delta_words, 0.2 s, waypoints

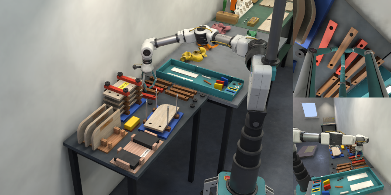R 3 1418 2142, 0 100 0, 44 0 90, 20, tips 0 -22 199, 10 10 197, -10 10 197. Base. Camera 1437, 0 57 82, 100 0 0

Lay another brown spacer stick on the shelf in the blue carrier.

R up 41 tipaway 0 close 18t500520494i483487493m515487494 B500500500
